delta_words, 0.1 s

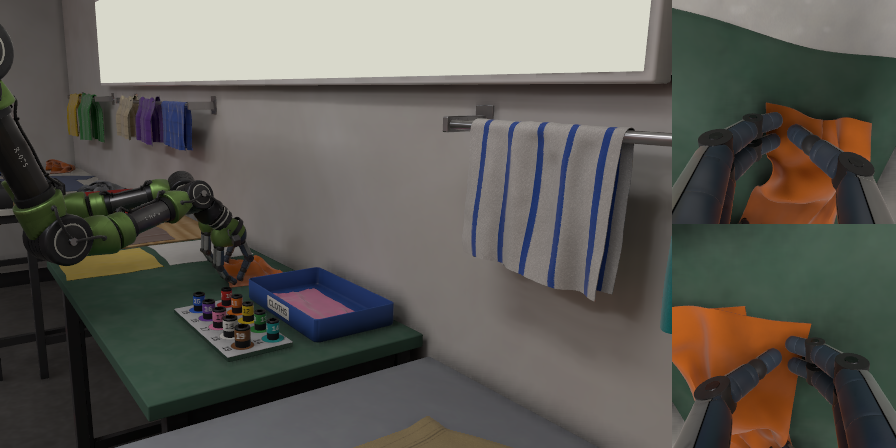R -253 468 1525, 12 99 7, -86 14 -49, 4, tips 0 -11 145, 12 10 147, -12 10 147. L -316 467 1676, 12 99 8, 83 -14 55, 5, tips 0 12 146, 12 -10 147, -12 -10 147. Base. Camera 487, 0 21 98, 100 0 0

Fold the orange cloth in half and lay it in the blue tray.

R right 1 down 1 tipnear 1 tipleft 1 open 1t500500500i500501500m500500500 L right 1 down 1 tipnear 1 tipleft 1 open 1t500500500i500500500m500500500 B500500500
